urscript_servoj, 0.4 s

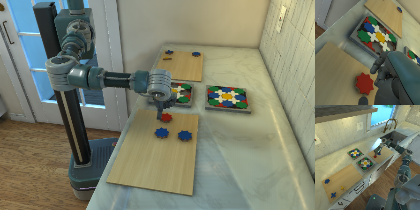R joints 78 95 -79 78 129 -87 -88, 374 -520 56, 1 1 -100, 35 94 1, 31, tips 16 16 108, 16 79 107, 6 44 74, -10 41 66, -21 39 59. Torso joints 665. Base. Camera 246 -1253 610, 12 81 -57, 99 -16 -1
servoj([1.3585, 1.6645, -1.3771, 1.3634, 2.2444, -1.5173, -1.5348])
rq_move(174)
set_thumb([0.016, 0.016, 0.108])
set_index([0.016, 0.079, 0.107])
set_middle([0.006, 0.044, 0.074])
set_ring([-0.010, 0.041, 0.066])
set_little([-0.021, 0.039, 0.059])
set_torso([0.665])
set_base([0.000, 0.000, 0.0000])

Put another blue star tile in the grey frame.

servoj([1.3448, 1.6343, -1.4042, 1.1211, 2.2572, -1.5501, -1.6346])
set_index([0.016, 0.078, 0.108])
set_ring([-0.010, 0.041, 0.065])
set_base([0.000, 0.000, 0.0002])
